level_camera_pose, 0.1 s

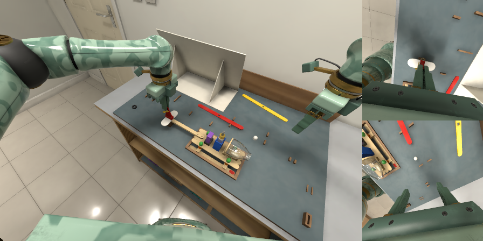R 363 323 249, 1 100 0, 79 0 61, 69. L -62 392 384, 0 100 0, 58 0 82, 3. Base. Camera 513, 0 78 62, 100 0 0
R591581312501600500579500561069 L485598346500600500558500582003 B500500500

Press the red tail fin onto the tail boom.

L485600346500600500558500582000
